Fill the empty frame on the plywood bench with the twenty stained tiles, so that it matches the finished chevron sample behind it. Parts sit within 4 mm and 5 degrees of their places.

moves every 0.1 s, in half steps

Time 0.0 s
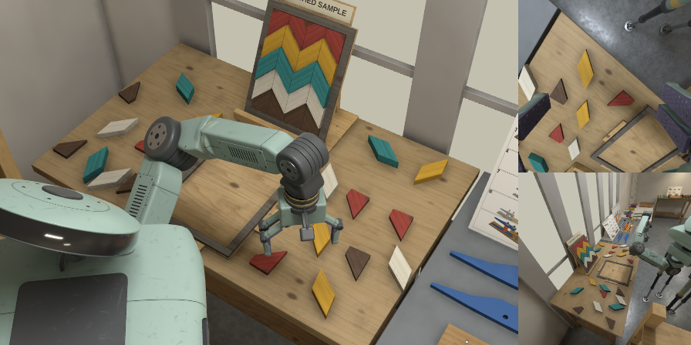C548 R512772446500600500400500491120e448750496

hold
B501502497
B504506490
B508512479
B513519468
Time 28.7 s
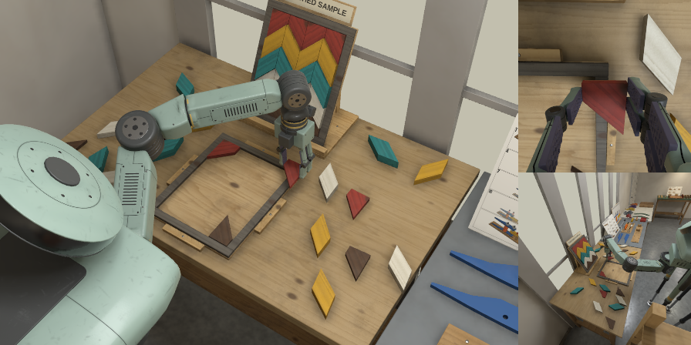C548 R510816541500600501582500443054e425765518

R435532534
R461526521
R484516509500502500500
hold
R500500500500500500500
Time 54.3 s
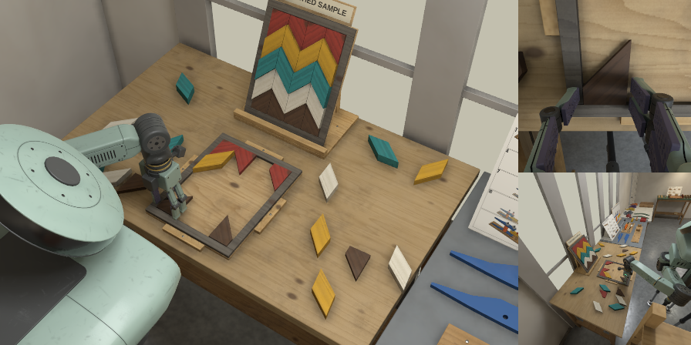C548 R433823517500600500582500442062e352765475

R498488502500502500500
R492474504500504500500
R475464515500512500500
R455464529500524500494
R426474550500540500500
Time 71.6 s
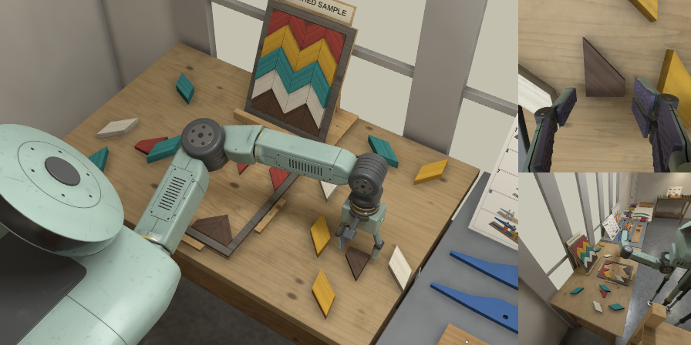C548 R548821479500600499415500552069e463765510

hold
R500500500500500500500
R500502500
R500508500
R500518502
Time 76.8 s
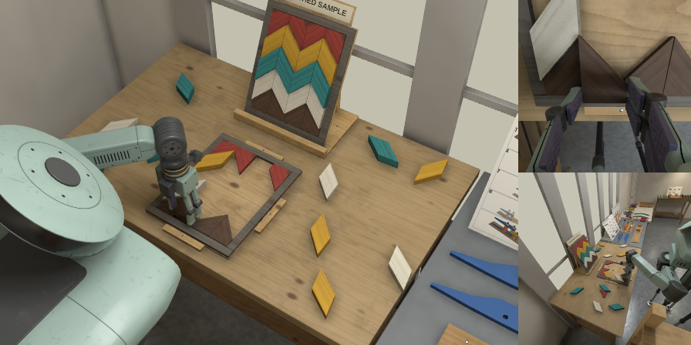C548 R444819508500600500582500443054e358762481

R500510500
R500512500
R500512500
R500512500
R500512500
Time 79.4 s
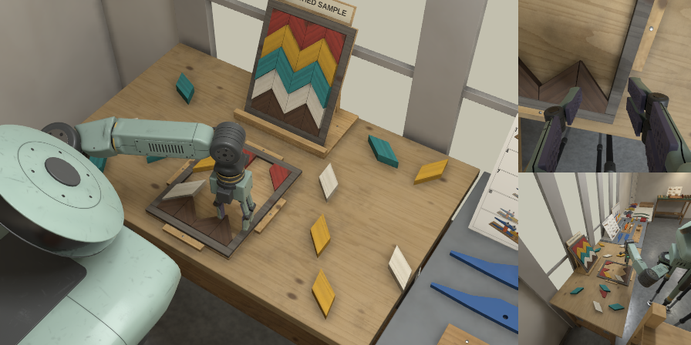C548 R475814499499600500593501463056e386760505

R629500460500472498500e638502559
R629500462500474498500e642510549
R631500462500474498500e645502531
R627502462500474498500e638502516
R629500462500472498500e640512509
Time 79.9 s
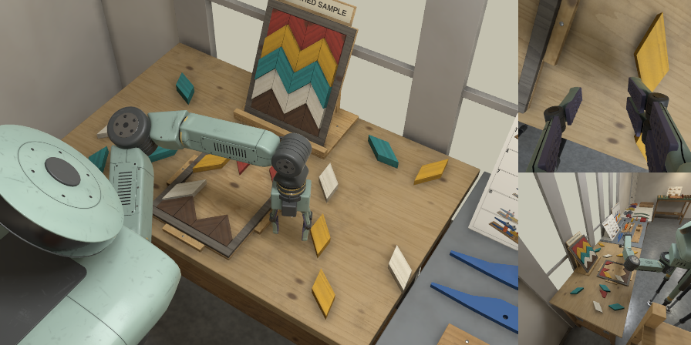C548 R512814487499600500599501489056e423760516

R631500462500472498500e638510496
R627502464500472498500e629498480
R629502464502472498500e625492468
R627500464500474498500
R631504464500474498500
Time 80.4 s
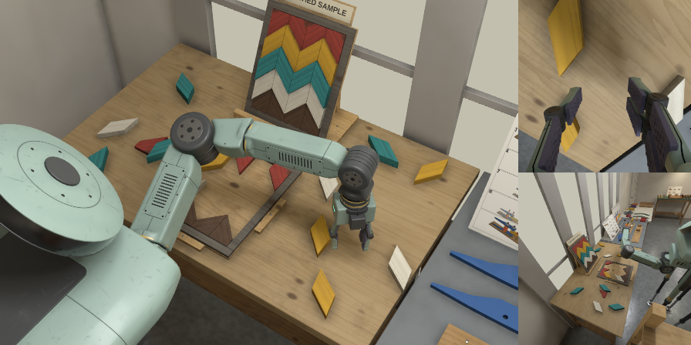C548 R545814477499600499599501513056e458761510

R627510466502474498500
R615518470502476496500
R597524475502480496500
R565528484500486496500
R538526491500492498500
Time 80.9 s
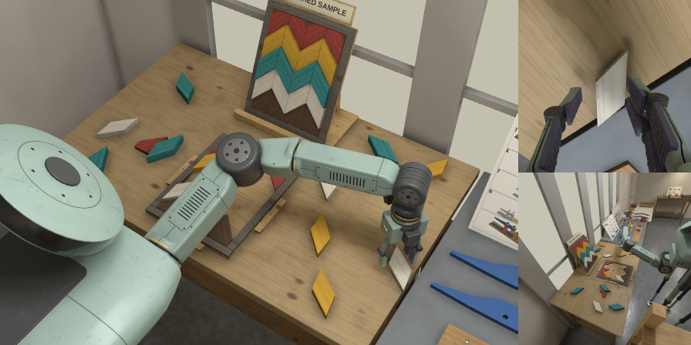C548 R569819470499600500595501530056e482764496

R516516501500496498500
hold
hold
hold
R502506500
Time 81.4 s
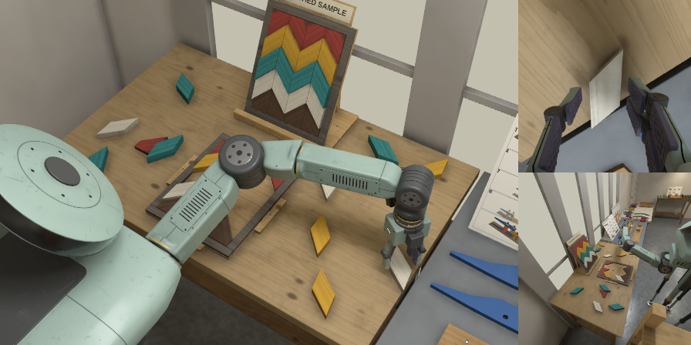C548 R570821470500600500595500531056e483765496

R502512500
R500518500
R498516500
R500512500
hold
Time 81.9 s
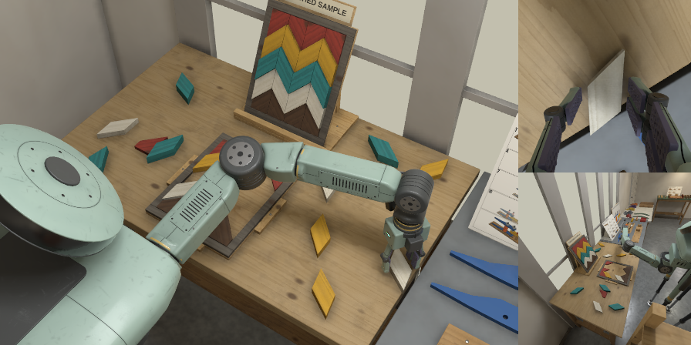C548 R570824470500600500595500531056e484766496

R500502500
R500500502500500500482
hold
hold
hold
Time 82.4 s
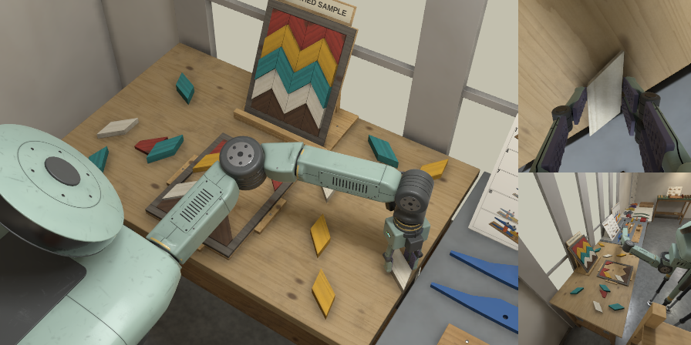C548 R570824470500600500595500531044e484767496

hold
hold
hold
R500500500500500500495
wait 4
R494486502
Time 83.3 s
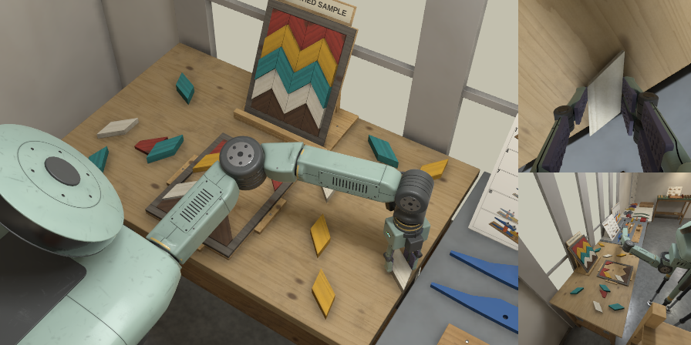C548 R570824470500600500595500531041e484767496

R486470506
R464450515500502500500
R439440524
R413444537500504500500
R394462545500504500500e400478551
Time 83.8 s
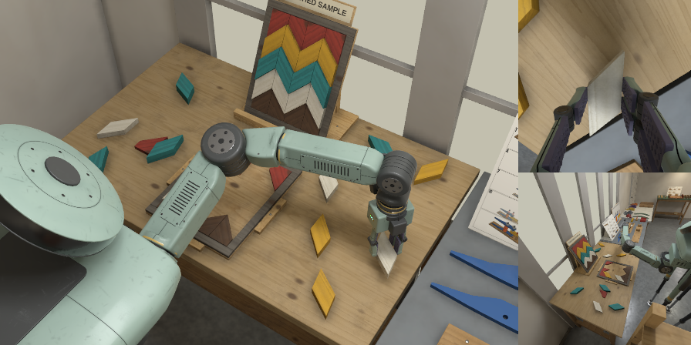C548 R558813475501600500596499530041e472759502

R384482548500506502500
R380494548
R376500550498504502500
R376500552498506502500
R378500550500506502500e377510524
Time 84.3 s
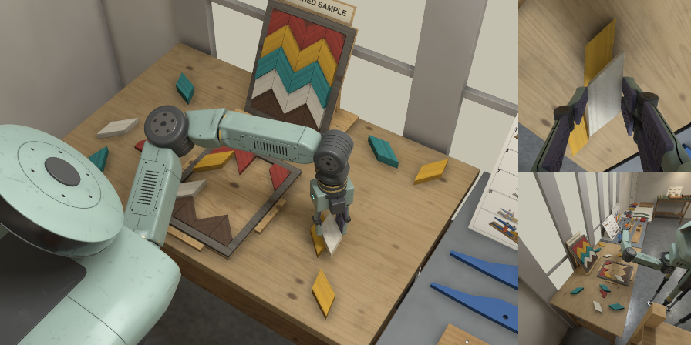C548 R528810488501600500597499525041e441757513

R378500548500506504500
R378502550
R378502552498504502500
R376506552500506502500
R378512548500506502500e376536484
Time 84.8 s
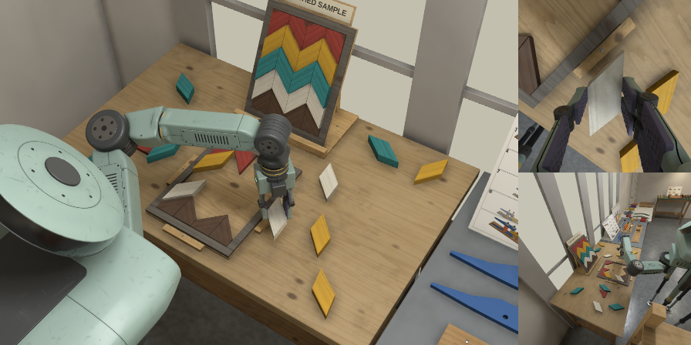C548 R497811501501600500598499521041e408762514

R393522543500504502500
R409530537498504502500
R437530526
R463526517500502502500
R484516507
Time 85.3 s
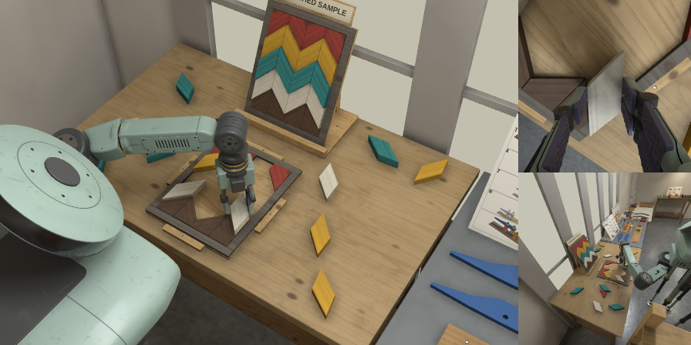C548 R477817509500600500598500518041e388770510

hold
hold
hold
R502502500
R502504500
R500506500
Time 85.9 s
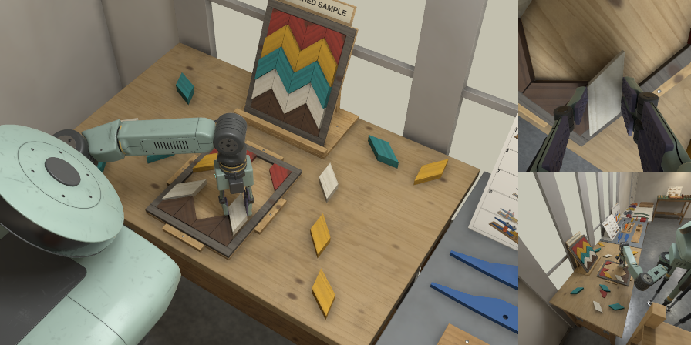C548 R476818509500600500598500518041e387771510

R500510500
R500512500
R500512500
R500512500
R500512500
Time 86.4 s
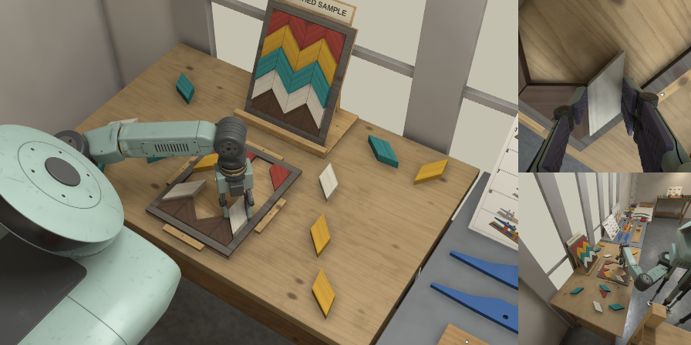C548 R476821509500600500598500518041e387772510

R500508496
R498502492
hold
hold
hold
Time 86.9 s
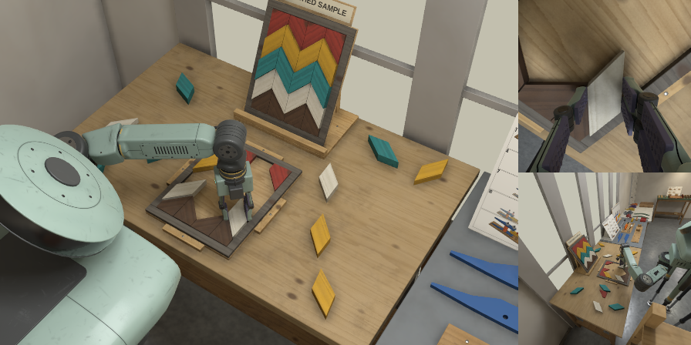C548 R476822508500600500598500518041e386772510

R500500500500500500510
R500500500500500500508
hold
hold
hold
hold
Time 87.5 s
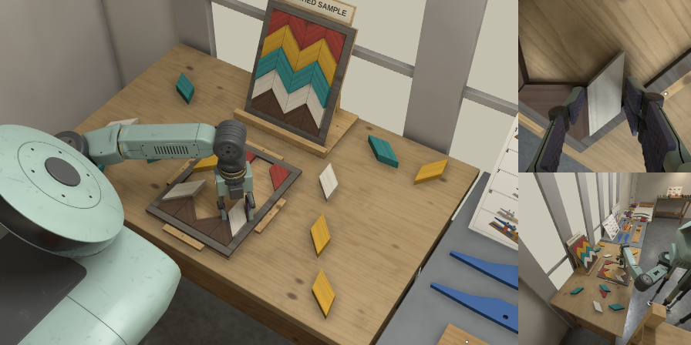C548 R476822508500600500598500518049e387772510

R500488498
R502476496
R512464486
R527462473500498500506
R548474450500494500500
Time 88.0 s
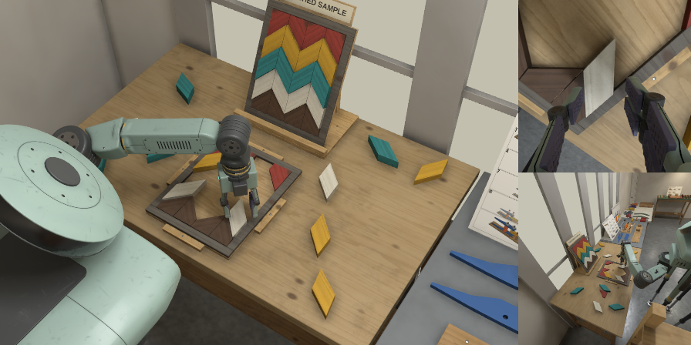C548 R479816505500600500598500518051e390768510

R566490428500492500500e573470520
R585498409500492500500e599466523
R591500401500490500500e613462518
R595500395500490498500e631486520
R595500395498490498500e638498514
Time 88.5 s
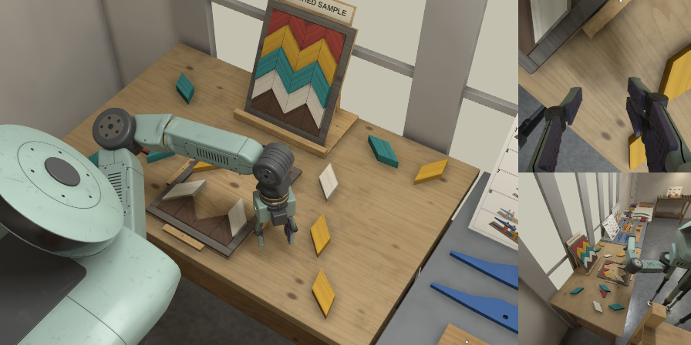C548 R502814480500600501596500527055e415760515

R595504397498490498500e640492501
R593508399498490500500e637484486
R583516409500490498500e629512486
R570526424500492498500e609524486
R550528448e572520488
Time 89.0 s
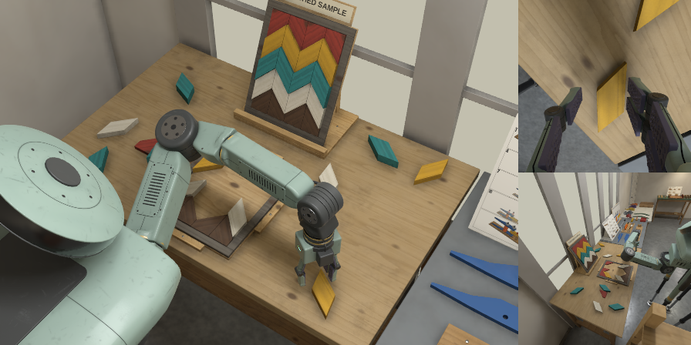C548 R523818457499600501594500534055e450761513

R529522471498498498500
R512514486498498498500
hold
hold
R500500502
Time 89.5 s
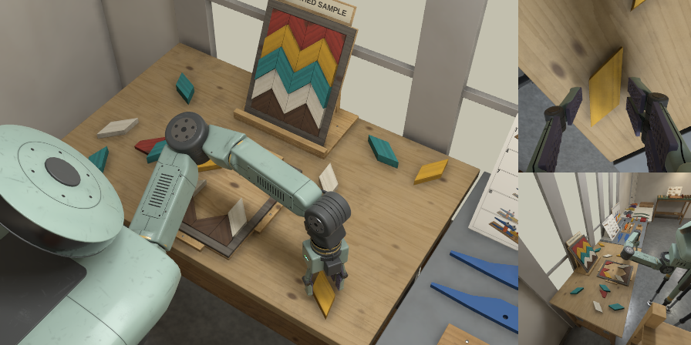C548 R525821454500600500594500535055e455762511

R500502502
R500508500
R500514500
R500516500
R500516500
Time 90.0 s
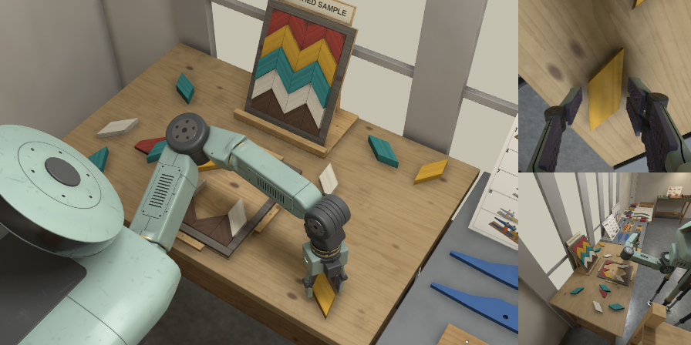C548 R525823454500600500594500535055e455763512

R500510500
R500506500
hold
hold
R500500500500500500483
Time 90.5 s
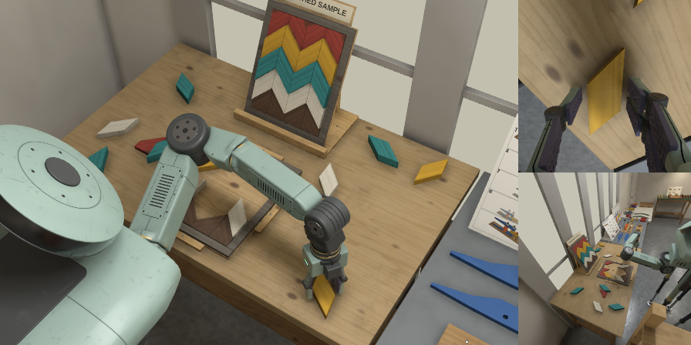C548 R525825454500600500594500535055e455763512

hold
hold
hold
hold
R500500500500500500495
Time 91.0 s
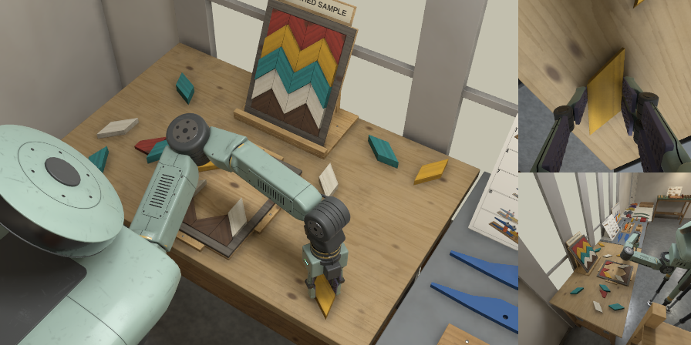C548 R525825454500600500594500535041e455763512

R500500500500500500495
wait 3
R496486506
R492470514
R479450535500502500500
R466440559500504500500
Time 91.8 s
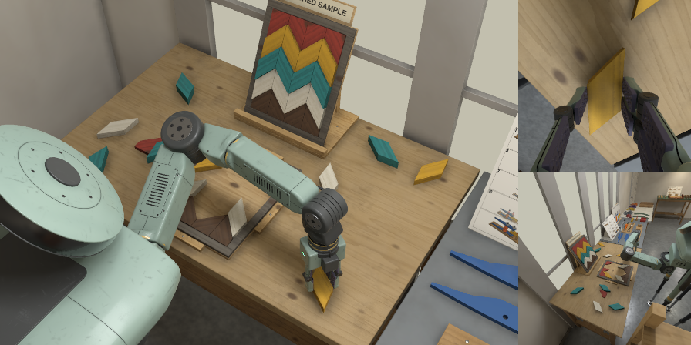C548 R523819458500600500594500535041e451761512

R449446586500506500500e413502521
R439462604500506502500e397516525
R432482616500506502500e391526520
R430496620502506502500e391530514
R428502620502508502500e398534509
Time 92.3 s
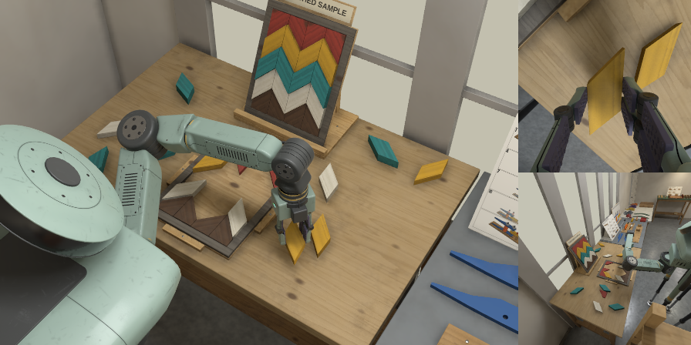C548 R510810481501600499595499530041e425766518

R430502618502508502500e398512495
R428500622502506500500e401496483
R430500620502506500500e413504483
R428500622500506500500e423506481
R430502620500508502500e433490476
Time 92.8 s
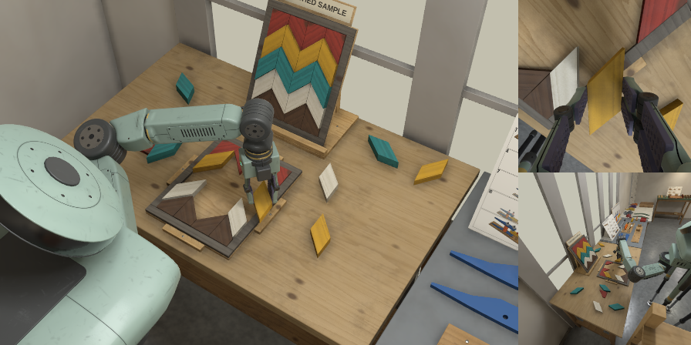C548 R490811515501600499597500524041e401768515

R428504622502508502500e445492478
R432506614502506500500
R439516606502506500500
R449524588
R466526561
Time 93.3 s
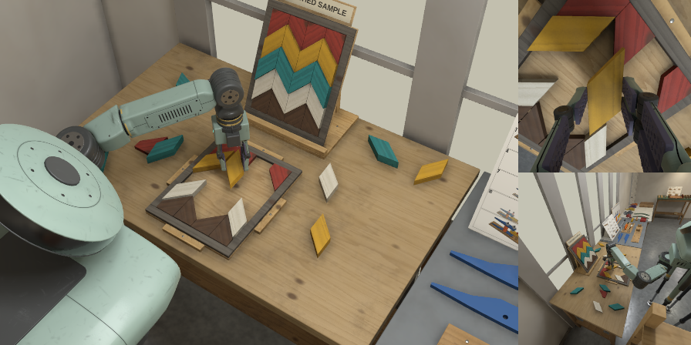C548 R473813543500600499598500518041e390771511

R481522535502502500500
R491514516
hold
hold
hold
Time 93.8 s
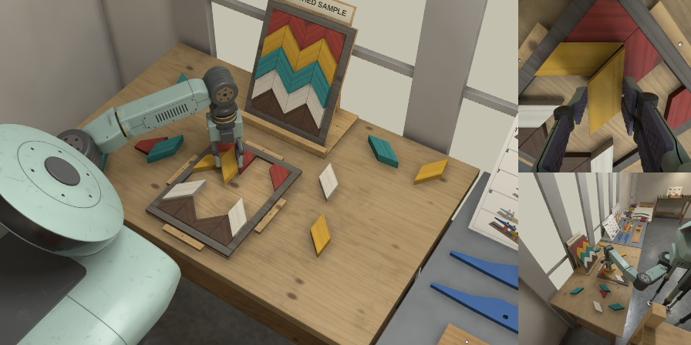C548 R470816547500600500599500517041e389772511

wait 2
R502502500
R502504500
R500508500
R500510500
R500512500
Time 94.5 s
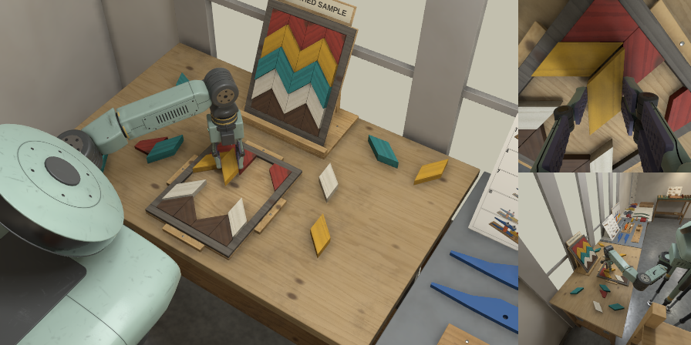C548 R471818547500600500599500517041e389773512

R500512500
R500512500
R500512500
R500512500
R500512500
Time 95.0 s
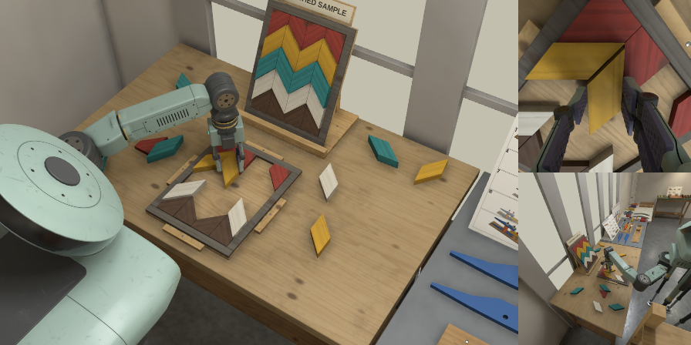C548 R471821547500600500599500517041e389775512

R500510502
R502506506
R502500508
R502500506
hold
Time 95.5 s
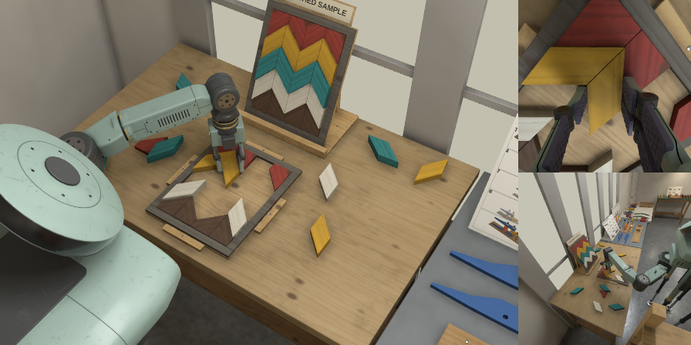C548 R471822549500600500599500517041e389775512

hold
R500500500500500500510
R500500500500500500508
hold
hold
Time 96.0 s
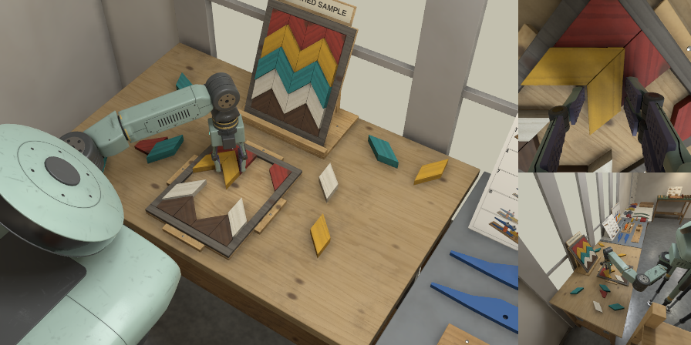C548 R471822549500600500599500517049e389775512

hold
hold
R500488500
R498476502500502500500
R486466506500512500500
R470466513500524500506e484482487
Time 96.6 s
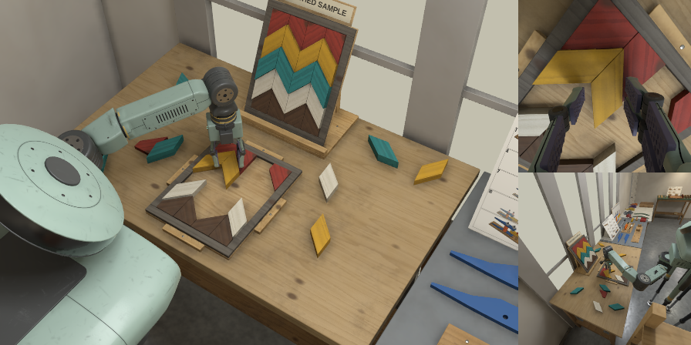C548 R469817549500600500599500512049e389773512

R443476524500544500500e471492483
R423490534500564500500e457490475
R405500541500580500500e449492468
R392500547500590500500e447504468
R388502548500592500500e451498466
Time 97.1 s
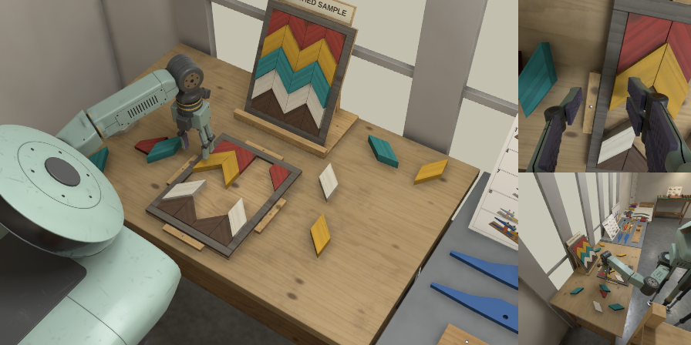C548 R449815558500600500590499457055e378772505

R392506547502590500500e457496469
R401512543502582502500e465506475
R419516535502570502500
R445518524500550502500
R465516515500530500500
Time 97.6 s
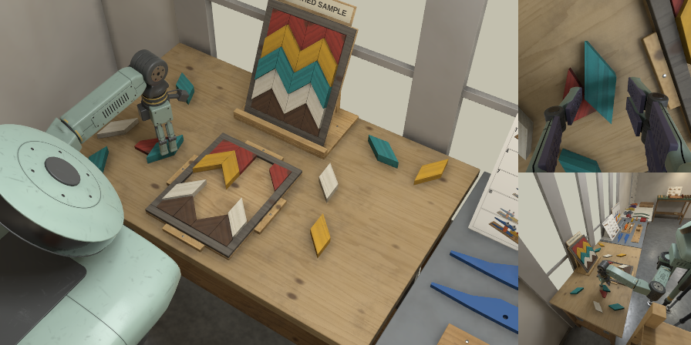C548 R427818568500600500545500410055e370774500

R486508508500514500500
hold
R500500500
hold
hold
hold
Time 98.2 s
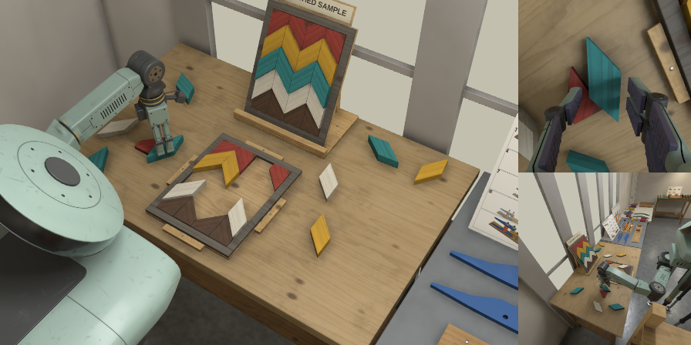C548 R425819569500600500539500408055e369775499

R502506500
R500512500
R500516500
R500514500
R500510500
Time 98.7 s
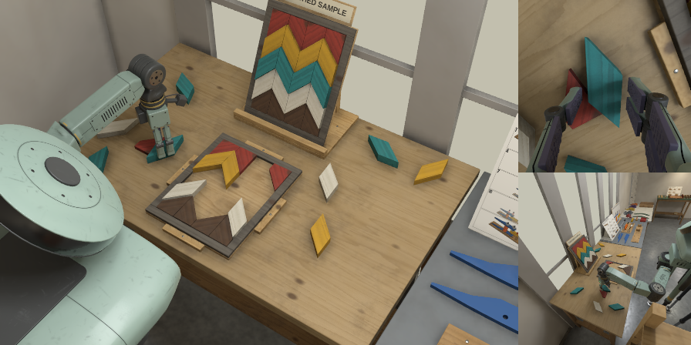C548 R425822569500600500539500408055e369776499

hold
R500502500
R500500500500500500483
hold
R500500500
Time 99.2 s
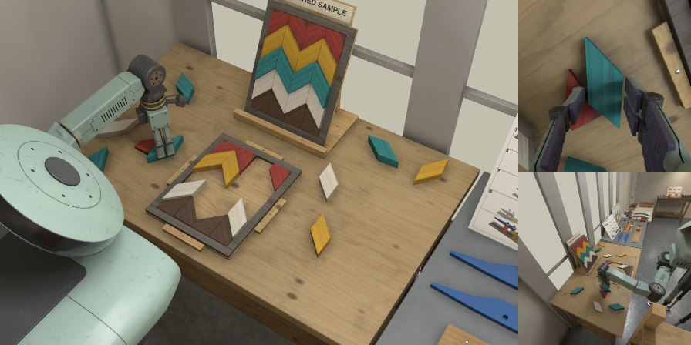C548 R425823569500600500539500408045e369777499

hold
hold
R500500500500500500495
R500500500500500500495
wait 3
R500486500
